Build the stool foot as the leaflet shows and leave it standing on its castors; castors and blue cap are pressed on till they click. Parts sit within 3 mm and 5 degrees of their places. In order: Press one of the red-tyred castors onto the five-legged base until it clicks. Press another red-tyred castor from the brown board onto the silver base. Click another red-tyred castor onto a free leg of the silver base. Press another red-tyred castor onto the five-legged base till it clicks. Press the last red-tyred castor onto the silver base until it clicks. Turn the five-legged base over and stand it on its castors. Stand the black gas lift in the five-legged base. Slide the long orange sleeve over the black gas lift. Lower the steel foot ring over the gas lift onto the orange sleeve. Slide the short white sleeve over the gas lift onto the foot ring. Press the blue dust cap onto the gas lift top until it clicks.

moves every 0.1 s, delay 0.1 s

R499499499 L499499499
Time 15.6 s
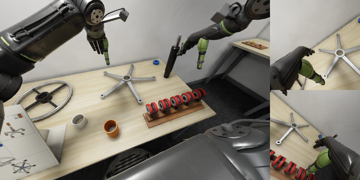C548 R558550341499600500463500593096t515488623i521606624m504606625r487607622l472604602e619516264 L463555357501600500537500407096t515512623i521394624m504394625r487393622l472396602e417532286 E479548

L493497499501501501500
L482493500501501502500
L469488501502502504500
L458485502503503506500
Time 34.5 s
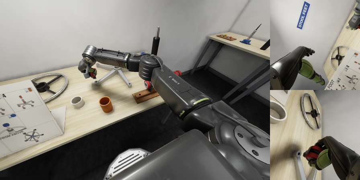C548 R423597377504588547400500509040t515515624i520571625m504570625r488569622l473588610e517554331 L371517296449582525507533406096t515512623i521394624m504394625r487393622l472396602e372534211 E475548

R498510490t499536490
R499512491500500499500
R501509496
R501507500
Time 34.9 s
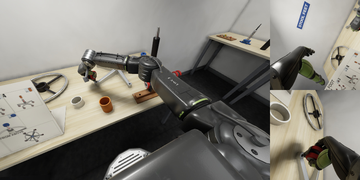C548 R422601375506588547400502509040t515515624i520571625m504570625r488569622l473588610e516556330 L371517296449582525507533406096t515512623i521394624m504394625r487393622l472396602e372534211 E475548

R502505503
R503502507
R503500510
R503500511
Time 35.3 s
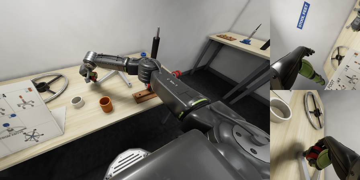C548 R422603378506588547400502509040t515515624i520571625m504570625r487570622l473588610e515557330 L371517296449582525507533406096t515512623i521394624m504394625r487393622l472396602e372534211 E475548

R503502511
R503503511
R503504509
R502506506
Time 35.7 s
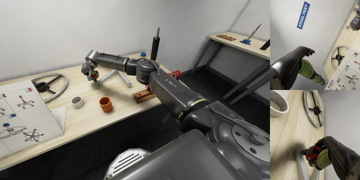C548 R423605382506588546400502509040t514515624i520571625m504571625r487570622l473588610e513558329 L371517296449582525507533406096t515512623i521394624m504394625r487393622l472396602e372534211 E475548

R502507503
R501505500
hold
hold
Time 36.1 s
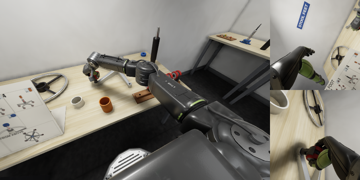C548 R423607383505588547400501509040t514515624i520571625m504571625r487570622l473588610e513560329 L371517296449582525507533406096t515512623i521394624m504394625r487393622l472396602e371534211 E475548

hold
R502502499t503544486i500476493m501488496
R503505499t503545484i500475492
R504510498t504546484m501487496
R505514498
R505518498
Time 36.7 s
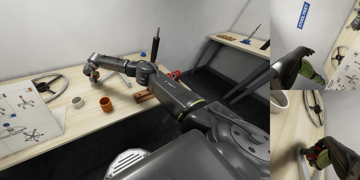C548 R423608384504588548400500509040t513516624i520571625m504571625r487570622l473588610e514560329 L371517296449582525507533406096t515512623i521394624m504394625r487393622l472396602e371535211 E475548

R506522498t507546483m501488496r501493498
hold
R507521499
Rr501493498
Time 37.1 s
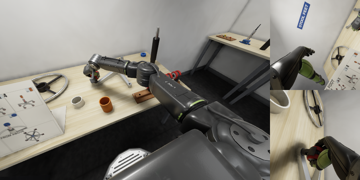C548 R423608384503587549400499509040t510516624i520571625m504571625r487572622l473588610e514561330 L371517296449582525507533406096t515512623i521394624m504394625r487393622l472396602e371535212 E475548

hold
hold
R504516499r501494499
R503510500
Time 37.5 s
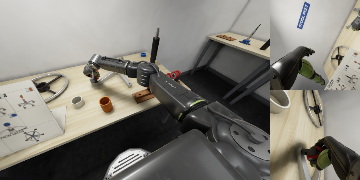C548 R423608384503587549400499509040t510516624i520571625m504572625r487572622l473588610e514561330 L371517296449582525507533406096t515512623i521394624m504394625r487393622l472396602e371535212 E475548

R502504500
R501499500
R501495499
R501493499
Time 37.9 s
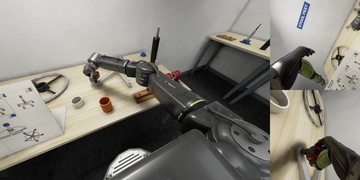C548 R423608383505588547400501509040t514516624i521571625m505571625r488571622l473588610e513560329 L371517296449582525507533406096t515512623i521394624m504394625r487393622l472396602e371534211 E475548

R501493498
R500493498t503546483
hold
hold
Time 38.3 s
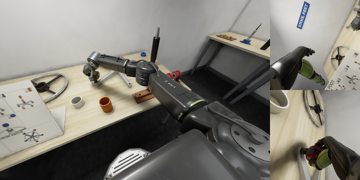C548 R423607383506588546400502509040t515516624i521571625m505571625r488571622l473588610e513560328 L371517296449582525507533406096t515512623i521394624m504394625r487393622l472396602e372534210 E475548

R500497498t501536490i500480494m500490497r500496499e498496499
R501499498t500513498i500493499m500497499r500499500
R501499498t501499500i500501500m500501500r500501500
R501495498t501497500i500503500m500503500r500503500l500503499
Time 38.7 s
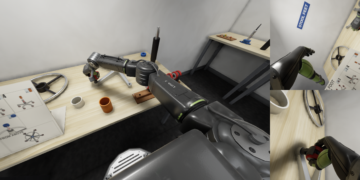C548 R423608383505588547400501509042t514515624i521572626m505572625r488571622l473588610e513559328 L371517296449582525507533406096t515512623i521394624m504394625r487393622l472396602e371535210 E475548

R501478499t501496500i500505500m500505500r500505500l500505498
R504462500t500490499i500514500m500513500r500514500l500511495
R515459497499499499500t500492500i500511500l500508497
R529465495498496499500t500497500m499507500l499506498
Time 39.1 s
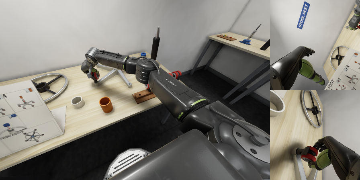C548 R424597383505588547400501508059t515507624i521582626m505581625r488581622l473593608e516553331 L371518296449582525507533406096t515512623i521394624m504394625r487393622l472396602e372535210 E475548

R543478493497494500500t500502500l499500500
R552491490496493500500t500503500l500496502e558498516
R556499488495492499500t500502500l500494502e560501511
R556500488495492499500l500495502
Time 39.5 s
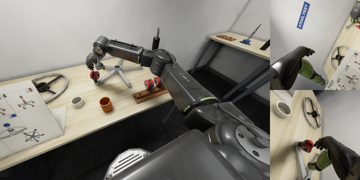C548 R442589379501590544400502499063t515507624i521585625m504585625r488586622l472593608e539552337 L371518296449582525507533406096t515512623i521394624m504394625r487393622l472396602e371535210 E475548

R555501488495492499500l500496501
R555501488495492499500
R555501488495492499500
R556501488495492499500
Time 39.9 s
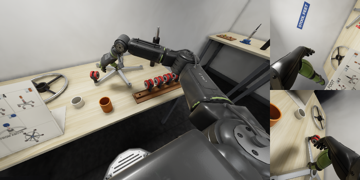C548 R465589374497592538401502487062t515508624i521585625m504585625r488586622l473587609e562554336 L370517296449582525507533406096t515512623i521394624m504394625r487393622l472396602e371535210 E475548

R556501488495492499500e548503487
R555501489495492499500e545499485
R556501489495492499500e544500482
R556501488495492499500
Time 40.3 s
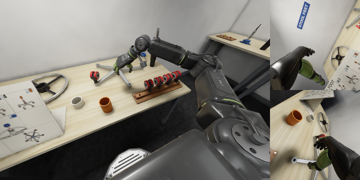C548 R491588368493595531404502473062t515508624i521585625m504585625r488586622l473588609e582554330 L370517296449582525507533406096t515512623i521394624m504394625r487393622l472396602e371535210 E475548

R556500488496492499500
R555501488496492499500
R553502488495493499500
R549504489495493499500
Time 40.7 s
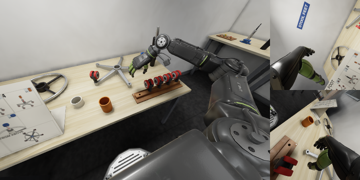C548 R511588364490596526407501463062t515508624i521585625m504585625r488586622l473588609e598555320 L370517296449582525507533406096t515512623i521394624m504394625r487393622l472396602e371535211 E475548

R534508493497495499500
R518511496498498499500
R507508498
hold
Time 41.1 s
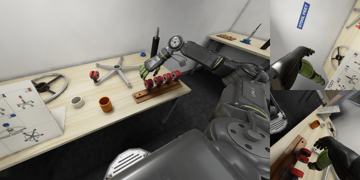C548 R523592361490597522409500458062t515508624i521585625m504585625r488586622l473588609e603555315 L370517296449582525507533406096t515512623i521394624m504394625r487393622l472396602e371535211 E475548

hold
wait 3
R499500500
hold
hold
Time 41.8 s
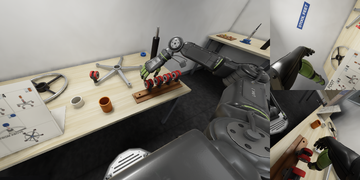C548 R523592361490597522409500458062t515508624i521585625m504585625r488586622l473588609e603556315 L370517296449582525507533406096t515512623i521394624m504394625r487393622l472396602e371535211 E475548

R500499499
hold
R500501499
R500511499
R501522499
R501525499
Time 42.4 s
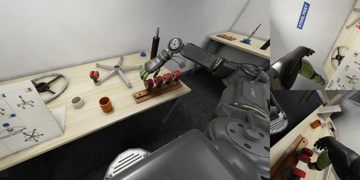C548 R523596361490597522409500458062t515508624i521585625m504585625r488586622l473588609e603557315 L370517296449582525507533406096t515512623i521394624m504394625r487393622l472396602e371535211 E475548

R500522499
R500520499
R500518499e501500499
R500511499e500498500
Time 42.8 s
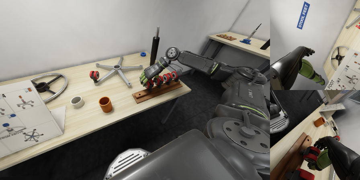C548 R523607361490597522409500458062t515508624i521585625m504585625r488586622l473588609e603558314 L370517296449582525507533406096t515512623i521394624m504394625r487393622l472396602e371535211 E475548

R501503500
hold
Rt500506500i500495500m500495500r499495500l500495500
hold
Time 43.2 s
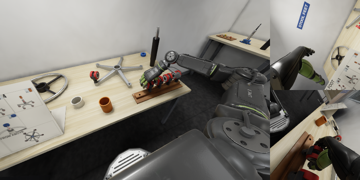C548 R523608361490597522409500458062t515508624i521585625m504585625r488586622l473587609e603559314 L370517296449582525507533406096t515512623i521394624m504394625r487393622l472396602e371535210 E475548

Ri500495500m500495500r500495500
Rt500504500i500495500m500495500r500495500l500496500
Rt500504500i500495500m500495500r500495500l500496500
Rt500504500i500495500m500495500r500495500l500496500
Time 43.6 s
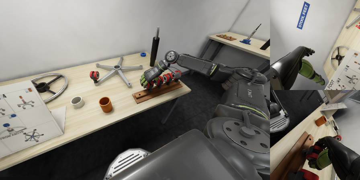C548 R523608361490597522409500458049t515514624i521578626m504578625r487579622l473581609e603559314 L370517296449582525507533406096t515512623i521394624m504394625r487393622l472396602e371535210 E475548

Rt500499500i500495500m500495500r500495500l500496500
Ri500495500m500498500r500495500l500496500
Rt500507499i500497499r500494500l500494500
Rt501523496i500492498m500497499
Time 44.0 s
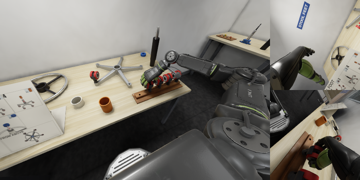C548 R523608361490597522409500458045t515514624i521573626m504574626r487573622l473576609e604559314 L370517296449582525507533406096t515512623i521394624m504394625r487393622l472396602e371535211 E475548

Rt502535491i499486496m500492497r500496499
Rt503536489i499484496m500491497r501494498
Rt503536489i499481496m501489497r501493498l500498500
hold
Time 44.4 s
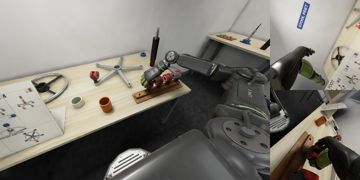C548 R523608361490597522409500458041t516518624i520574625m504573625r487573622l473572609e603559314 L370517296449582525507533406096t515512623i521394624m504394625r487393622l472396602e371535210 E475548

R499499499t502535489r500494499
Ri500481495m500490497
hold
R500498499
R499490499
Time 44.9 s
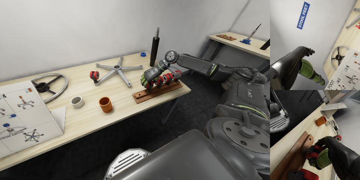C548 R523608361490597522409500458040t516518624i521573625m504573625r487572622l472570609e603559314 L370517296449582525507533406096t515512623i521394624m504394625r487393622l472396602e371535210 E475548

R499480499
R499467500
R497459501
R485462505
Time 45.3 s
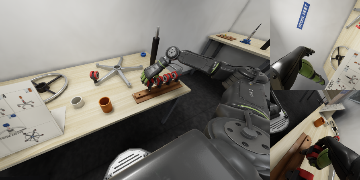C548 R523598361490597522409500458040t516518624i521573625m504573625r487572622l472570609e603556315 L370517296449582525507533406096t515512623i521394624m504394625r487393622l472396602e371535210 E475548

R471471511499500500500
R460484516t500536489r501494498
R454494518499500499500
R453498517499500499500
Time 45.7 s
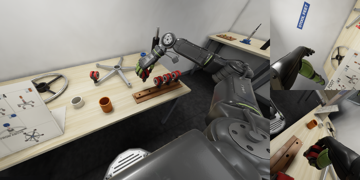C548 R509588367490597521409500458040t516518624i521573625m504573625r487572622l472570609e589556326 L370517296449582525507533406096t515512623i521394624m504394625r487393622l472396602e371535210 E475548

R455500516e457498522
R463507514500500500500e465500515
R472515510500500500500e473503510
R485518505
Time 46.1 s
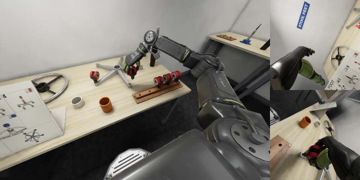C548 R492591373491598519409500458040t516518624i521573625m504573625r487572622l472570609e573556333 L370518296449582525507533406096t515512623i521394624m504394625r487393622l472396602e371535210 E475548

R496515501
R502509500
hold
hold
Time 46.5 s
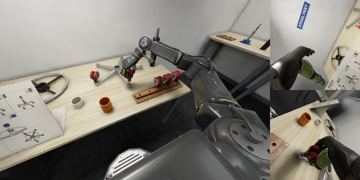C548 R489597374491598519409500458040t516518624i521573625m504573625r487572622l472570609e572559333 L370518296449582525507533406096t515512623i521394624m504394625r487393622l472396602e371535210 E475548

hold
R500505498
R499511498
R500512498
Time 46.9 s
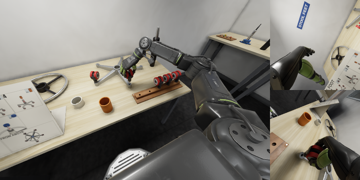C548 R489599374491598519409500458040t516518624i521573625m504573625r487572622l472570609e572560333 L370518296449582525507533406096t515512623i521394624m504394625r487393622l472396602e371535210 E475548

R500509499
R499506503
R498505506
R497505507
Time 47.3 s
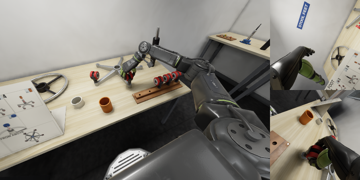C548 R488603375491598519409500458040t516518624i521573625m504573625r487572622l472570609e571562333 L370518296449582525507533406096t515512623i521394624m504394625r487393622l472396602e371535210 E475548

R497505507
R498507505t499536489r500495499
R500508502
R500505500
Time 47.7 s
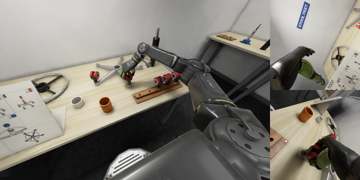C548 R487607378491598519409500458040t515518624i521573625m504573625r487573622l472570609e568563334 L370518296449582525507533406096t515512623i521394624m504394625r487393622l472396602e371535210 E475548

hold
hold
hold
R502503499t503543484i500477493m501488496r501493498
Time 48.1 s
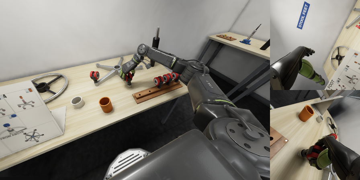C548 R487607378491598519409500458040t514518624i521573625m504573625r487573622l472570609e568563334 L370518296449582525507533406096t515512623i521394624m504394625r487393622l472396602e371535210 E475548

R502507499t503545483i500476493m501487496
R503511499t504545482
R504515499
R505519499t506545482
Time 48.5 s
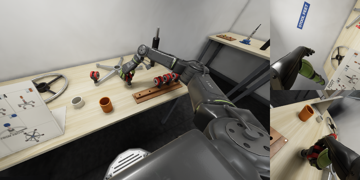C548 R487608379489597520409499458040t512518624i522573625m504574625r487574621l472570609e569564334 L370518296449582525507533406096t515512623i521394624m504394625r487393622l472396602e371535211 E475548

R506522499t507545482r500494499
R506522499
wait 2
R503516500
R502511500
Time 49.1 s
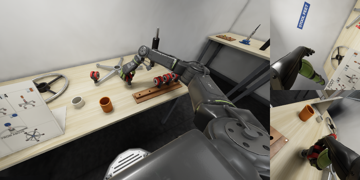C548 R487608379488597521409498458040t512518624i522573625m504574625r487575621l472570609e569565335 L370518296449582525507533406096t515512623i521394624m504394625r487393622l472396602e371535211 E475548

R501505500
R500498500
R500495500e497495502
R500492499e500493501
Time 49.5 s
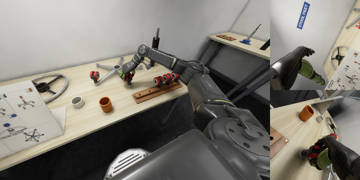C548 R487608378491598519409500458040t514518624i522573625m504573625r487574621l472570609e568564334 L370518296449582525507533406096t515512623i521394624m504394625r487393622l472396602e371535210 E475548

hold
hold
hold
hold
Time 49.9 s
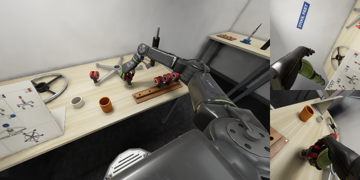C548 R487607377491598518409500458040t514518624i522573625m505574625r487574621l472570609e569563333 L371517296449582525507533406096t515512623i521394624m504394625r487393622l472396602e371535210 E475548

R500497499t502535489i498481495m500490497r501496499
R501499499t500513498i499493499m500496499r500499500
Rt500499500i500501500m500501500r500501500l500501500
R500495499t500497500i501503500m500503500r500503500l500504500
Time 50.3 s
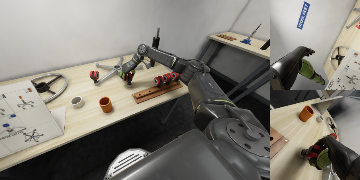C548 R487607378491598519409499458043t515516624i522574626m504574625r487574622l472570609e569563334 L371517296449582525507533406096t515512623i521394624m504394625r487393622l472396602e371535210 E475548

R500479499t500496500i501505500m500505500r500505500l500506500
R502462499t500488500i500514500m500513500r500512500l500516500
R514458497t500490500i499510500m500509500r500509500l500514500
R527466495t500495500i499505500
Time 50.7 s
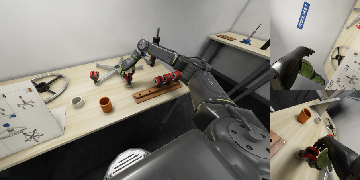C548 R489594377491598519409500458064t515506624i522586626m504585626r487585622l472586610e570558334 L370518296449582525507533406096t515512623i521394624m504394625r487393622l472396602e371535210 E475548

R541480493500500500500t500501500e533491489
R550492492e540494484
R555498492501500500500t500502500
R554500491
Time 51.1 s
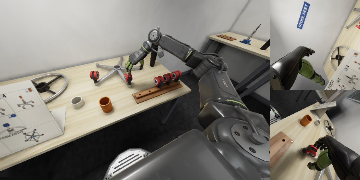C548 R506589375491598520409500458063t515507624i521585626m504586625r487586622l472588609e586555328 L370517296449582525507533406096t515512623i521394624m504394625r487393622l472396602e371535210 E475548

R554500491500500500500
R553500491500500501500
R552500491
R548502492501500500500
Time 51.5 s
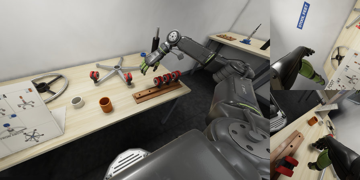C548 R529589371490597521409499458063t515508624i521585626m504586625r487586622l472588609e601555317 L370518296449582525507533406096t515512623i521394624m504394625r487393622l472396602e371535210 E475548

R532507494
R516511496
R506508499
hold
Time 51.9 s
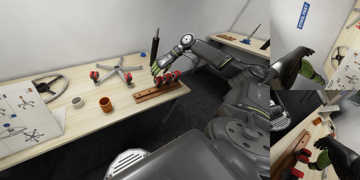C548 R541593370490597522409500458063t515508624i521585626m504586625r487586622l472588609e606555311 L370518296449582525507533406096t515512623i521394624m504394625r487393622l472396602e371535210 E475548

hold
hold
R500511499
R500523499
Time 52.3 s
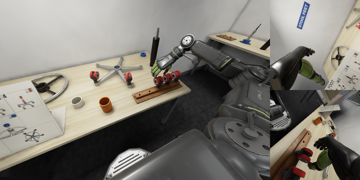C548 R541593370490597522409500458063t515508624i521585626m504586625r487586622l472588609e607556311 L370518296449582525507533406096t515512623i521394624m504394625r487393622l472396602e371535210 E475548

R500526499
R500521499
R500520499
R500518499
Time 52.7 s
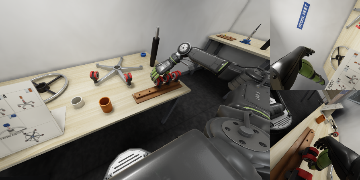C548 R541604369490597522409500458063t515508624i521585626m504586625r487586622l472588609e607558311 L370518296449582525507533406096t515512623i521394624m504394625r487393622l472396602e371535210 E475548

R500511500
R500503500
hold
Rt500505500i500496500m500495500r500495500l500496500
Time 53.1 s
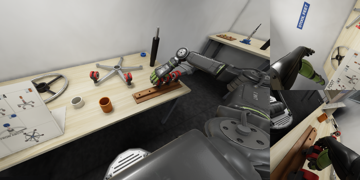C548 R541609370490597522409500458063t515508624i521585626m504586625r487586622l472588609e607559311 L370518296449582525507533406096t515512623i521394624m504394625r487393622l472396602e371535210 E475548

hold
Rt500505500i500496500m500495500r500495500l500496500
Rt500504500i500496500m500495500r500495500l500497500
Rt500504500i500495500m500495500r500495500l500496500
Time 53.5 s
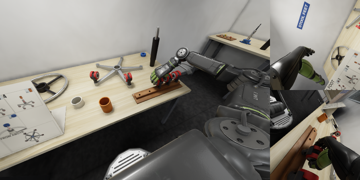C548 R541608370490597522409500458052t515513624i521581626m504580625r487580622l472583610e607559311 L370518296449582525507533406096t515512623i521394624m504394625r487393622l472396602e371535210 E475548

Rt500504500i500495500m500495500r500495500
Rt500499500i500494500m500495500r500495500l500497500
Ri500494500m499495500r500495500l500496500
Ri500493500m500495500r500495500
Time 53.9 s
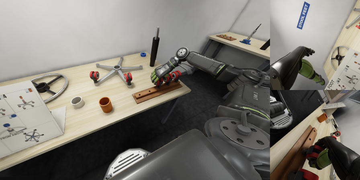C548 R541608370490597522409500458045t515513624i521574626m504574626r487573622l472578610e607559311 L370518296449582525507533406096t515512623i521394624m504394625r487393622l472396602e371535210 E475548

Rt500501500i500498500m500499500r500494500l500495500
Rt501516498i499494498m500498499l500492500
Rt502530494i499488497m500495498r500497499
Rt503539489i499482495m500491497r500495499
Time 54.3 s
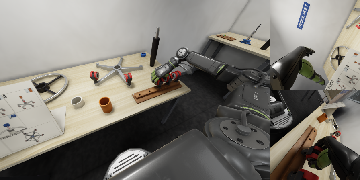C548 R541608370490597522409500458042t515515624i521572625m504572625r487570622l472570610e607559311 L370518296449582525507533406096t515512623i521394624m504394625r487393622l472396602e371535210 E475548

Rt503537490r501494498
Rt502537489i500479494m500489497l500498500
hold
hold
